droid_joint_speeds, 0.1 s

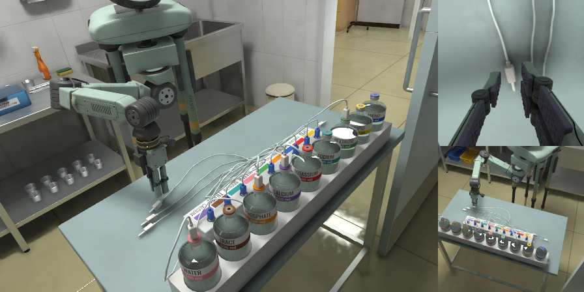R joints 71 109 -84 112 -74 89 -76, 670 -106 67, 4 -6 -100, 88 48 0, 26. Torso joints 587. Base. Camera 1464 -99 666, -82 21 -53, 31 94 -12

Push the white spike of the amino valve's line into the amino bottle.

[0.05, -0.13, -0.05, 0.11, -0.16, -0.06, -0.48, 0.78, -0.001, 0.000, 0.000, 0.00]
